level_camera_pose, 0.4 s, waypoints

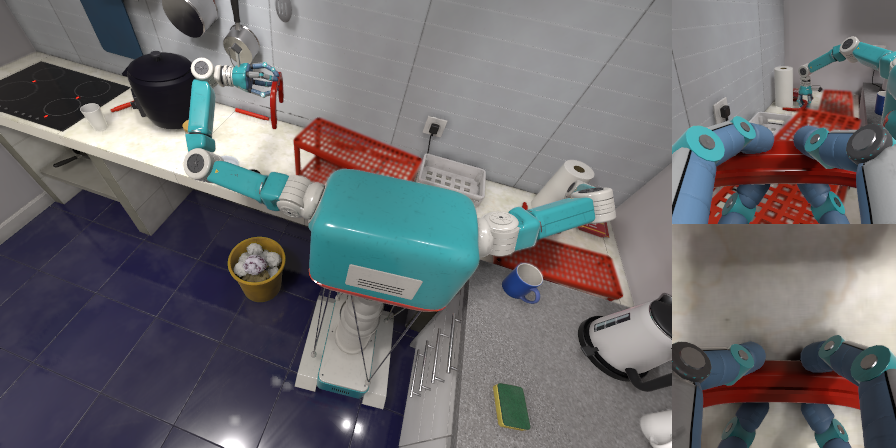R 959 956 792, 0 100 0, -44 0 90, 34, tips 0 -24 123, 22 0 123, 0 24 123, -22 0 123. L -145 512 954, 100 1 -4, -2 -69 -72, 25, tips 0 17 122, 17 0 122, 0 -21 122, -20 0 123. Base. Camera 971, 7 79 62, 100 -9 0
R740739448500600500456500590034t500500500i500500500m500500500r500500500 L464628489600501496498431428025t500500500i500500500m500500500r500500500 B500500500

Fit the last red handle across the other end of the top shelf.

R739738447500600500456500590013t500522489i469500481m500469483r532500481 L464628489600501496498431428010t499471479i466504474m495534476r540504468
